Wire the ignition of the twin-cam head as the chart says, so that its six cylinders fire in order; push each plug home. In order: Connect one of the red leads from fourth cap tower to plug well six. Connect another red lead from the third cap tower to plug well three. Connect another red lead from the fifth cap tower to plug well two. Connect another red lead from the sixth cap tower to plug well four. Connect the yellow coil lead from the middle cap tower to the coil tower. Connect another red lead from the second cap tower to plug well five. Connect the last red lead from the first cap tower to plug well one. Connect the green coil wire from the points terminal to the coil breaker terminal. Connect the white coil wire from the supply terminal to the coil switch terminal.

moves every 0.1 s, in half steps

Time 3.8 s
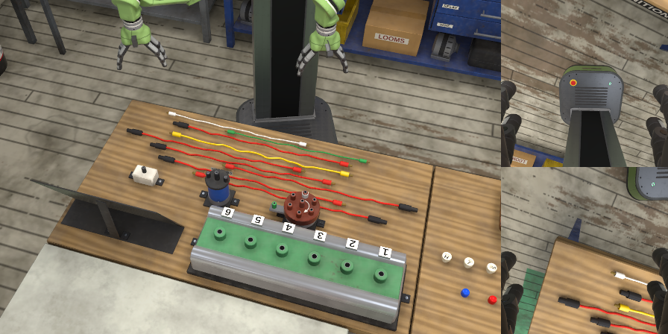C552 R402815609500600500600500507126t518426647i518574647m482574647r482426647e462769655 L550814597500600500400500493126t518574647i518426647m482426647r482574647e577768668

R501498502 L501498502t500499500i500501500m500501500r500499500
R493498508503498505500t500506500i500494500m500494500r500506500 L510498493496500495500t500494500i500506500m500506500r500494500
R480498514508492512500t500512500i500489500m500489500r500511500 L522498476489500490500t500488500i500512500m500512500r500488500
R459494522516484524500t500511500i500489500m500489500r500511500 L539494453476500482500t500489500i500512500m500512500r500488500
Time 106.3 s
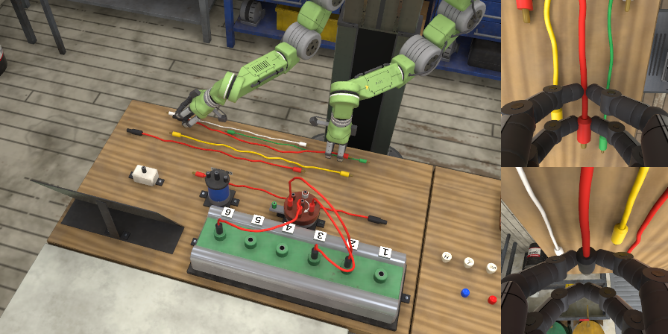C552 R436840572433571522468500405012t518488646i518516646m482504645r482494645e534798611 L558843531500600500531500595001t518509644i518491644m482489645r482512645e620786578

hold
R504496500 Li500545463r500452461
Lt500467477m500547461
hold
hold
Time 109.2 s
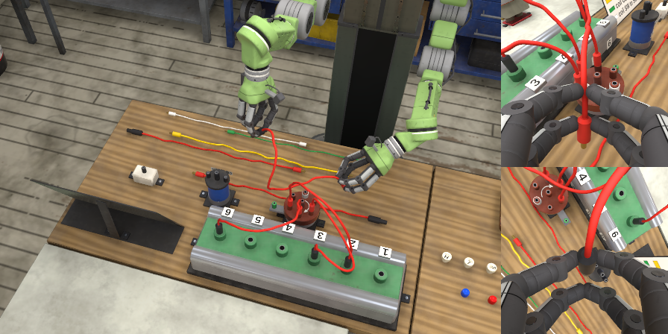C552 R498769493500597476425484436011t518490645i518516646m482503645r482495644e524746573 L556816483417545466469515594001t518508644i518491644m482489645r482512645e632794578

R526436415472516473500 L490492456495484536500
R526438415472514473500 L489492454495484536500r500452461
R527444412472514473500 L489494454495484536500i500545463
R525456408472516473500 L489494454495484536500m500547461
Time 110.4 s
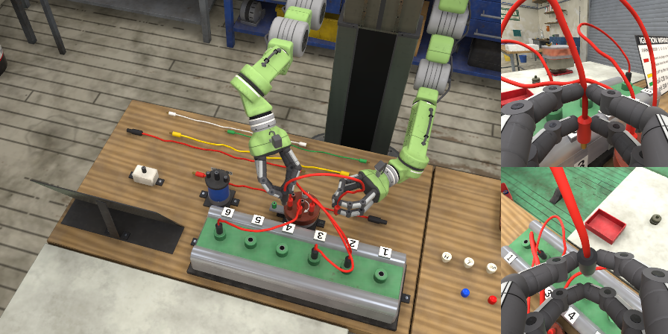C552 R512771444528571435408501461010t517490645i518516646m482503645r482495644e519747555 L551812464416500446446500584001t518508644i518491644m482489645r482512645e629800570

R499612503
R499610503t502537473i500446453m500453452r500547455 Li500545463r500452461
R501608502t501533479i500450462m500457462r500543464
R501606502t501528484i500455470m500462470r500537472
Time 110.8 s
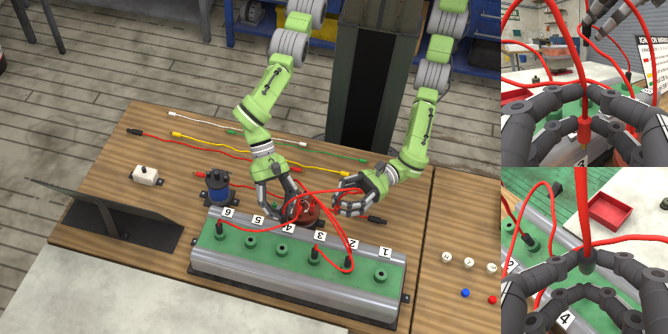C552 R512795444528571435408501461011t518489646i518516646m482503645r482495645e520758557 L551812464416500446446500584001t518508644i518491644m482489645r482512645e629800570

R502600504t500525487i501459475m500466475r500534477
R502588504t500530482i501454468m500461468r500539470
R502566504t500534478i500450462m500457462r500543464
R502542504
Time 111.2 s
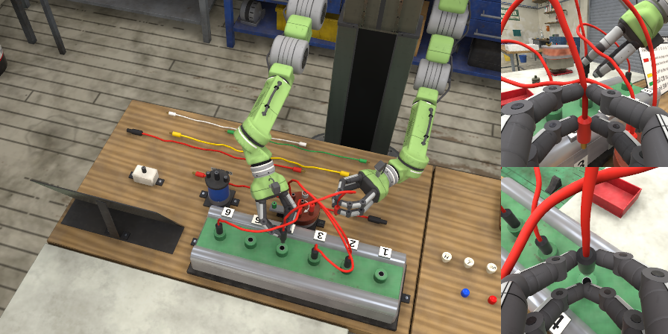C552 R512812444528571435408501461011t518489646i518516646m482503645r482494645e521765558 L551812464416500446446500584001t518508644i518491644m482489645r482512645e629800570

R502518504t500530481i500457472m500462470r500537472
Rt500525486i500464480m500469479r500531480
Rt500523488i500466482m500471481r500528482
hold
hold
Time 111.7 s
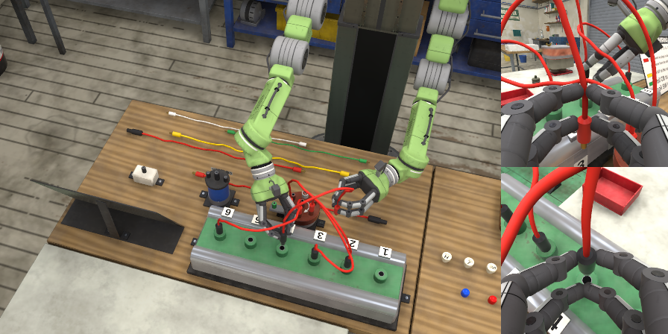C552 R512814444528571435408501462012t518489646i518516646m482504645r482494645e521766558 L551812464416500446446500584001t518508644i518491644m482489645r482512645e629800570

hold
R499498503
hold
hold
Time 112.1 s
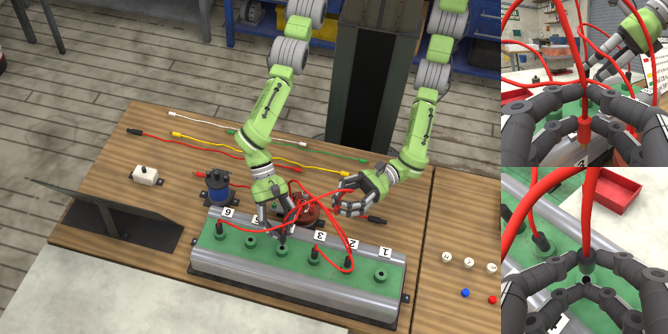C552 R512814444528571435408501462012t518489646i518516646m482504645r482494645e521766558 L551812464416500446446500584001t518508644i518491644m482489645r482512645e629800570

hold
R500508509497500499500
R499522512
R498530510
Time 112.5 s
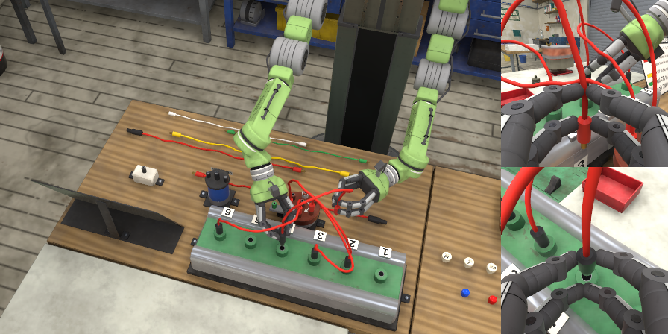C552 R511817445528570434408501461012t518489646i518516646m482504645r482494645e521768559 L551812464416500446446500584001t518508644i518491644m482489645r482512645e629800570

R500526504
R502518504
R502514504
R502508504
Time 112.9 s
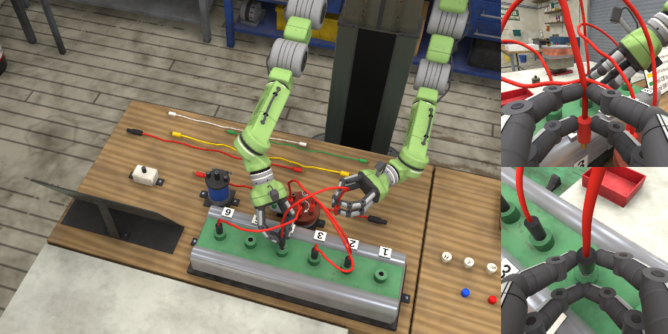C552 R511822445528570434408501461012t518489646i518516646m482504645r482494645e520769560 L551812464416500446446500584001t518508644i518491644m482489645r482512645e629800570

R502506504
R501508502
R501510502
R501506502
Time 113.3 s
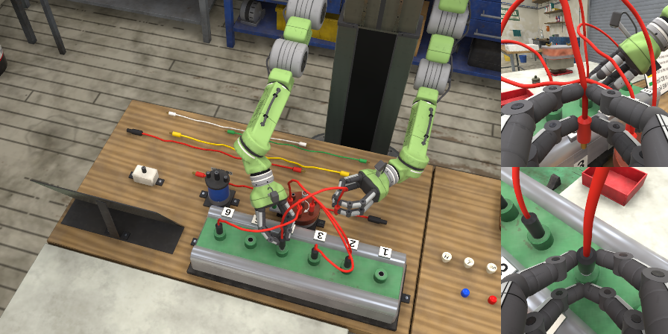C552 R511823445528569434408501461012t518489646i518516646m482504645r482494645e520769559 L551812464416500446446500584001t518508644i518491644m482489645r482512645e629799570

Rt500526486i500463479m500468478r500532479
Rt500530482i500457473m500463471r500537473
Rt500534478i500453466m500459464r500541466
R500504504t500539471i500447456m500453454r500547456
R502512508t500542467i500444449m500451447r500549449
R503518512t500535476i500451464m500457461r500543463
